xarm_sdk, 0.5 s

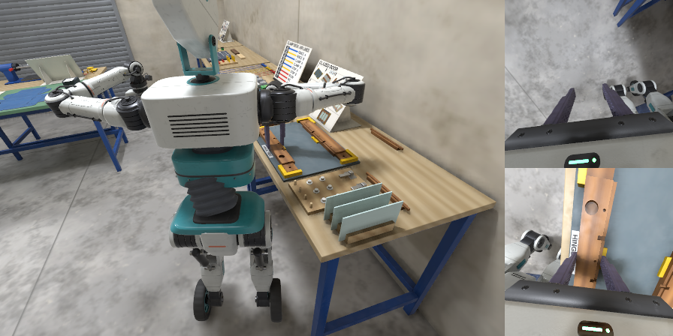R 321 -219 24, 0 0 -100, 32 -95 0, 58. L 370 365 134, 0 0 -100, 0 -100 0, 68. Base. Camera -709 -203 629, 81 8 -58, 5 -100 -7
right.set_servo_cartesian([320.7, -219.4, 24.2, 179.8, 0.1, 18.9])
right.set_gripper_position(383)
left.set_servo_cartesian([370.2, 364.5, 133.9, -180.0, -0.1, -0.2])
left.set_gripper_position(450)
base.move(0.0, 0.0, 0.0)

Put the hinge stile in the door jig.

right.set_servo_cartesian([320.2, -218.9, 16.3, 179.8, 0.1, 18.9])
right.set_gripper_position(476)
left.set_servo_cartesian([370.0, 364.4, 134.0, -180.0, -0.1, -0.2])
